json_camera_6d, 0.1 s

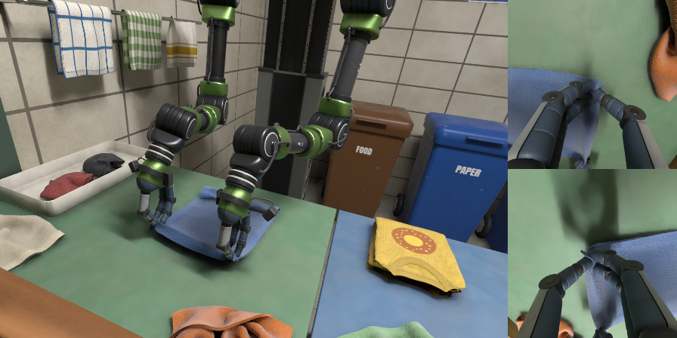R -234 118 690, -10 91 39, 46 -31 83, 0, tips 0 -8 146, 12 7 147, -12 7 147. L -48 173 612, -10 92 39, -43 31 -85, 0, tips 0 8 146, 12 -5 147, -12 -1 145. Base. Camera 1273, 8 -90 -43
{"right": {"position": [-0.234, 0.118, 0.690], "rotation": [-0.884, -0.263, 0.386, 0.457, -0.308, 0.835], "gripper": 0.000, "thumb": [0.000, -0.008, 0.146], "index": [0.012, 0.007, 0.147], "middle": [-0.012, 0.007, 0.147]}, "left": {"position": [-0.048, 0.173, 0.612], "rotation": [0.897, 0.254, -0.362, -0.431, 0.312, -0.847], "gripper": 0.000, "thumb": [0.000, 0.008, 0.146], "index": [0.012, -0.005, 0.147], "middle": [-0.012, -0.001, 0.145]}, "base": [0.000, 0.000, 0.000]}

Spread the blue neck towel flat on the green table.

{"right": {"position": [-0.233, 0.071, 0.654], "rotation": [-0.884, -0.263, 0.387, 0.450, -0.252, 0.857], "gripper": 0.000, "thumb": [0.000, 0.006, 0.140], "index": [0.012, -0.004, 0.143], "middle": [-0.012, -0.003, 0.143]}, "left": {"position": [-0.043, 0.124, 0.581], "rotation": [0.917, 0.235, -0.322, -0.380, 0.268, -0.885], "gripper": 0.000, "thumb": [0.000, -0.005, 0.140], "index": [0.012, 0.006, 0.143], "middle": [-0.012, 0.005, 0.143]}, "base": [0.000, 0.000, 0.000]}
